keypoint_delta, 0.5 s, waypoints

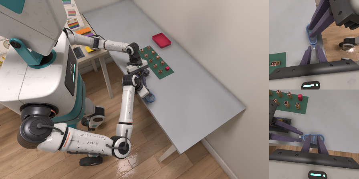R 91 824 486, 43 87 25, 51 0 -86, 26. L 55 850 549, 25 86 -45, -86 -1 -51, 26. Base. Camera 866, 0 85 53, 100 0 0

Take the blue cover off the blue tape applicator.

R500500500513500477487500522 L500500500522500513478500487 B500500500
